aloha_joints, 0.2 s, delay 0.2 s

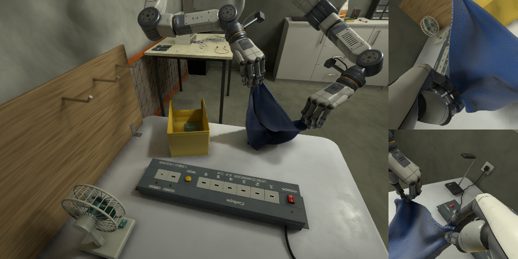R joints 52 1 -89 100 13 -69 75, 343 207 990, 3 26 -96, 85 51 16, 0, tips 15 41 124, 23 53 126, 4 53 126, -13 47 122, -27 49 110. L joints 1 54 -4 60 107 -68 -98, 366 399 874, 11 -10 -99, -55 82 -15, 0, tips 17 -43 122, 21 -59 125, 4 -57 125, -13 -53 122, -27 -56 110. Torso joints 706. Camera 959 167 1259, -75 -22 -62, -25 97 -3
[0.018, 0.939, -0.064, 1.044, 1.872, -1.181, -1.716, 0.00, 0.017, -0.043, 0.122, 0.021, -0.059, 0.125, 0.004, -0.057, 0.125, -0.013, -0.053, 0.122, -0.027, -0.056, 0.110, 0.905, 0.013, -1.555, 1.753, 0.224, -1.199, 1.304, 0.00, 0.015, 0.041, 0.124, 0.023, 0.053, 0.126, 0.004, 0.053, 0.126, -0.013, 0.047, 0.122, -0.027, 0.049, 0.110, 0.706]

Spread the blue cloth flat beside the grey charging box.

[0.030, 0.925, -0.066, 1.022, 1.863, -1.185, -1.731, 0.00, 0.018, -0.056, 0.117, 0.020, -0.049, 0.122, 0.004, -0.053, 0.123, -0.013, -0.052, 0.122, -0.027, -0.055, 0.110, 0.898, 0.014, -1.566, 1.740, 0.213, -1.183, 1.311, 0.00, 0.017, 0.062, 0.115, 0.020, 0.042, 0.121, 0.004, 0.046, 0.123, -0.013, 0.048, 0.122, -0.027, 0.049, 0.110, 0.750]
